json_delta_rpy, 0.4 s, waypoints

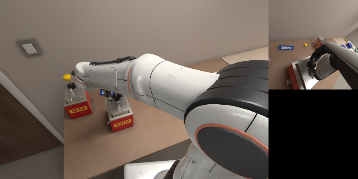R 486 216 1015, 1 1 -100, 79 -61 0, 36, tips 20 39 176, 33 97 178, 9 95 178, -14 57 86, -30 57 77. Base. Head -4 47. Camera 20 151 1565, 68 -5 -73, -7 -100 0

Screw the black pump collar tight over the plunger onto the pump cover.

{"arm": {"position": {"x": 1.9, "y": 0.8, "z": 0.3}, "rotation": {"roll": -0.3, "pitch": 0.1, "yaw": -48.6}, "grip": 0.16, "thumb": {"thumb_x": 1.7, "thumb_y": 10.6, "thumb_z": -2.1}, "index": {"index_x": -0.7, "index_y": -6.1, "index_z": -1.7}, "middle": {"middle_x": -0.2, "middle_y": -4.6, "middle_z": -1.7}, "ring": {"ring_x": 0.0, "ring_y": 1.1, "ring_z": -4.6}, "little": {"little_x": -0.2, "little_y": 1.2, "little_z": -3.5}}, "base": {"forward": -0.1, "left": -0.3, "turn_left": 0.0}}
